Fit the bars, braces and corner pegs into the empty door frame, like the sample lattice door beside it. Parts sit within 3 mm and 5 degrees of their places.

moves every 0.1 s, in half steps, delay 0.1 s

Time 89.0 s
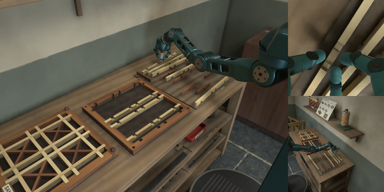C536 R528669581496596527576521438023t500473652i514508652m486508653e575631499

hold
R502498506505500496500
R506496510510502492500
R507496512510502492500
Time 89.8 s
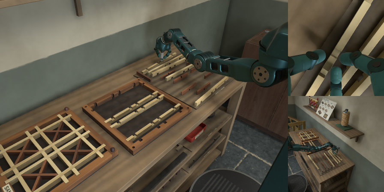C536 R529668584501595533576520438023t500473652i514508652m486508653e575630498

hold
R500506500
R500512500
R500516500
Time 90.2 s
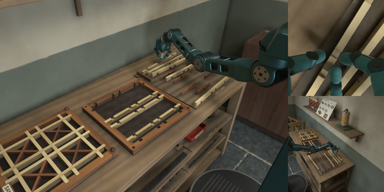C536 R529669584501594533576521438023t500473652i514508652m486508653e574630498

R500514500
R500510500
R500506500
R497504503
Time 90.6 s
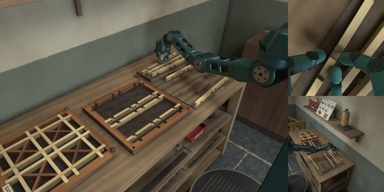C536 R529672584501594533576521438023t500473652i514508652m486508653e575631498

R493502505
R492498507
R493498505
R497496503
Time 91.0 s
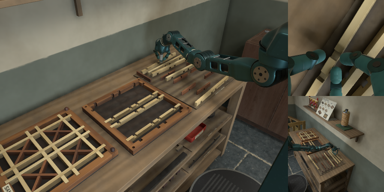C536 R528672585501594533576520438023t500473652i514508652m486508653e574629498

R502494499
R502484499
R502478499
R500480500
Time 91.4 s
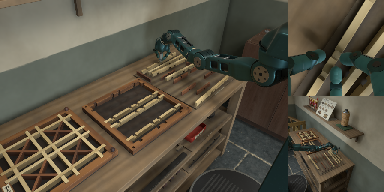C536 R528670585501594533576521439023t500473652i514508652m486508653e574628499

R500488500
R500494500
hold
hold
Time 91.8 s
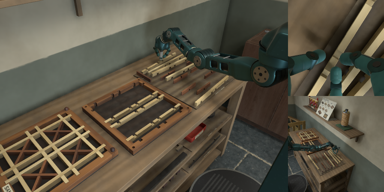C536 R528667585501594533576521439023t500473652i514508652m486508653e574627499

R499502492495500504500
R496506484490498508500
R496506484490498508500
R497506488492500506500
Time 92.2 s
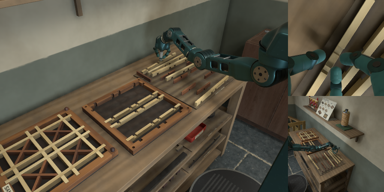C536 R527668583497596529576521438023t500473652i514508652m486508653e574628499

R499504492
hold
hold
hold
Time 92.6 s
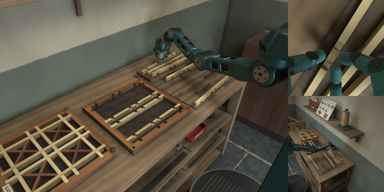C536 R527669582496596526575520437023t500473652i514508652m486508653e575629499

R494490492501492502500
R486482482502482504500
R479478470503472507500
R475480460501466508500
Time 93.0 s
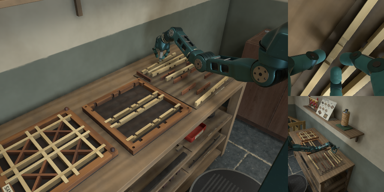C536 R525666579492596527580522444023t500473652i514508652m486508653e575631498

R472484458502462510500
R470488458502462510500
R472494458500462511500
R472496458499462509500
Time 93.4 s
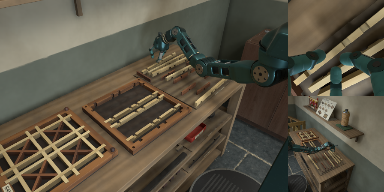C536 R519663570478594525590529468023t500473652i514508652m486508653e577637497

R472498458497462510500
R470500458497462510500
R470506458497462510500
R472508458496462510500
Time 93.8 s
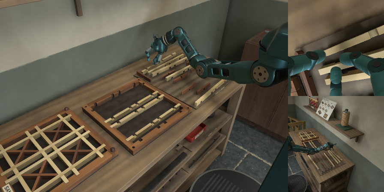C536 R512663561466593516593535493023t500473652i514508652m486508653e578638496

R472512458496462510500
R471514460496464510500
R473516466495468509500
R479516470496472506500
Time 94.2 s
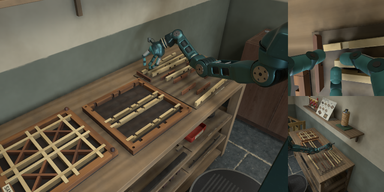C536 R506666552457590504589542517023t500473652i514508652m486508653e578637497

R485516478498480505500
R489516485497486503500
R495508493
hold
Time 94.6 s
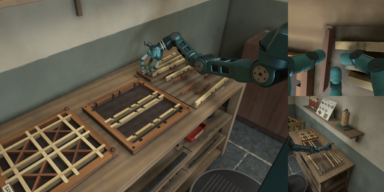C536 R503669548454589496585545528023t500473652i514508652m486508653e576634498

R499502498500500500500
hold
R500502500
R501514502
R502526504
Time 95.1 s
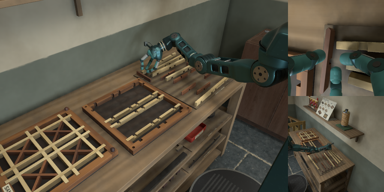C536 R503669548454589496585545528023t500473652i514508652m486508653e576633498

R502526504
R501518502
R500512500
hold
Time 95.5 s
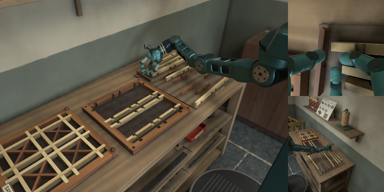C536 R503674548454589496585545528023t500473652i514508652m486508653e576633498

R503502497
R508500493
R509502490
R509500490
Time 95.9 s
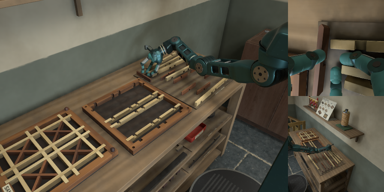C536 R504675547454589496585545528023t500473652i514508652m486508653e577636497

R505496496
R501492502
R497484503
R498476501
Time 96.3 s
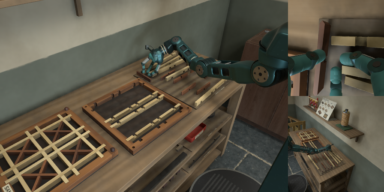C536 R504674547454589496585545528023t500473652i514508652m486508653e578638496

R500472500
R500474500
R500484500
hold
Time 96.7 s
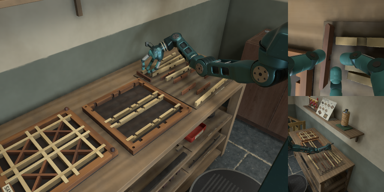C536 R504668547454589496585545528023t500473652i514508652m486508653e577636497

hold
R506492508501508497500
R512482519503516497500
R521478530504526494500
